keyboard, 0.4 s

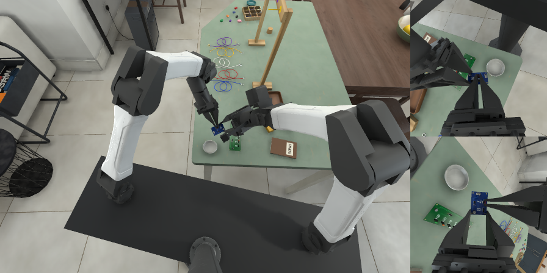R 73 634 362, -43 82 37, -41 -55 73, 34. L 43 613 354, 36 83 -42, -89 16 -44, 5. Camera 726, 0 89 45, 100 0 0

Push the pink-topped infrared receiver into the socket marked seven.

R> s1 x10 L> a1 f4 w3 k1 q1 x2
